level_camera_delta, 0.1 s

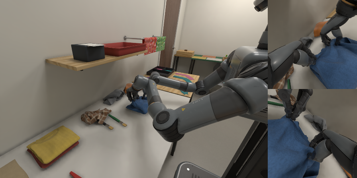R 63 512 894, -5 100 -8, -98 -4 17, 23, tips 17 25 124, 25 64 125, 6 65 125, -14 65 121. L 9 458 776, 6 99 8, 59 3 -81, 0, tips 15 -41 125, 24 -53 126, 6 -53 126, -13 -47 121. Base. Camera 1317, 1 43 90, 100 -2 0

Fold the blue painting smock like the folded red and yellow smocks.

R500500500500500500492t500504500i499494500m500495500r500494500 L500500500t509455475i498528486m500515492r499499500
